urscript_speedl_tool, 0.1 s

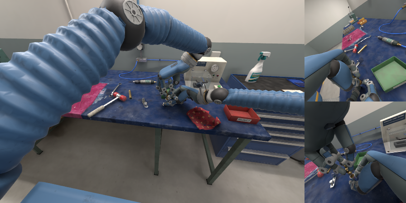R 111 453 613, -79 62 5, 7 0 100, 8, tips 27 51 197, 30 97 200, 11 72 101, -18 68 90. L 97 376 616, -1 100 0, 100 1 -7, 2, tips 26 -57 197, 42 -83 199, 11 -88 199, -18 -69 89. Camera 491, 0 59 81, 100 0 0

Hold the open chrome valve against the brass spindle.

speedl(in_tool([0.000, 0.000, 0.000, 0.00, 0.00, 0.00]), a=5) # right
rq_move(255) # right
set_thumb([0.000, 0.000, 0.000]) # right
set_index([0.000, 0.000, 0.000]) # right
set_middle([0.000, 0.000, 0.000]) # right
set_ring([0.000, 0.000, 0.000]) # right
speedl(in_tool([0.000, 0.000, 0.000, 0.00, 0.00, 0.00]), a=5) # left
rq_move(255) # left
set_thumb([-0.005, 0.020, 0.005]) # left
set_index([0.000, 0.000, 0.000]) # left
set_middle([0.001, -0.015, 0.001]) # left
set_ring([0.000, 0.000, 0.000]) # left
